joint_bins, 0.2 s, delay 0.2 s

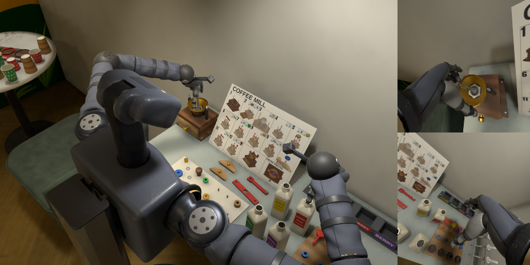R joints 105 85 -87 131 -104 77 -133, 440 -329 1140, 0 0 -100, 100 0 0, 96, tips 15 -12 123, 21 106 124, 4 106 125, -13 107 122, -28 104 102. L joints 100 53 -118 86 61 -55 78, 641 374 973, -1 -4 -100, -87 -49 3, 91, tips 15 14 122, 18 -108 123, 4 -76 118, -13 -83 120, -27 -94 106. Torso joints 747. Base. Camera -221 -497 1939, 51 51 -70, 70 -71 -1

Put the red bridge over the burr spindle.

128 128 128 128 128 128 128 255 128 128 128 128 128 128 128 128 128 128 128 128 128 128 128 128 128 128 128 128 128 128 191 128 128 128 128 128 128 128 129 126 128 128 126 128 127 122 128 128 128 128
